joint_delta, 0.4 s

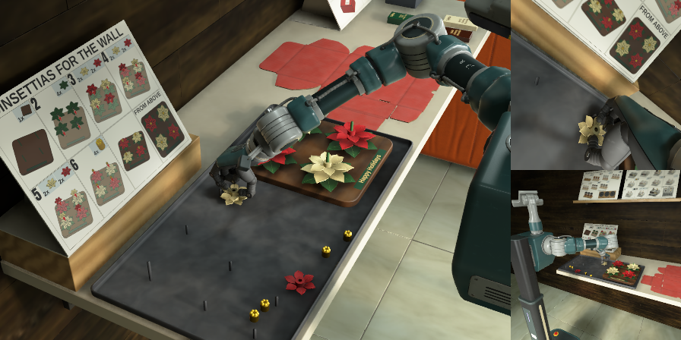R joints 88 46 -115 91 47 -45 75, 630 -204 21, 0 -1 -100, 100 -7 0, 14, tips 17 26 106, 17 67 108, 7 43 74, -10 40 66, -21 39 60. Torso joints 731. Base. Camera 32 806 955, 38 -71 -60, -88 -47 -1

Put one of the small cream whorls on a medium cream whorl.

R497499500499497501502493t501505500i501495500m500500499r500500500l500500500 B500500500
